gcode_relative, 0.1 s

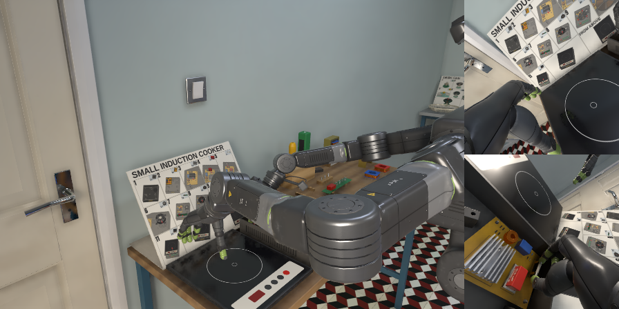R 560 173 36, 24 1 -97, 1 100 1, 15, tips 16 26 124, 15 67 126, 6 45 62, -11 43 56, -22 42 51. L 453 471 134, 0 0 -100, -100 -1 0, 96, tips 15 12 123, 21 -106 124, 4 -106 125, -13 -107 122, -28 -104 102. Base. Camera -135 940 627, 69 -65 -32, -69 -72 -2

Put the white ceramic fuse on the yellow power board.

T1 G91 G1 X0.7 Y-0.7 Z0.3 A0.0 B0.0 C0.0 S17.1
T1 M100 (thumb) -0.1 -1.6 -0.1
T1 M100 (index) 0.6 1.1 0.2
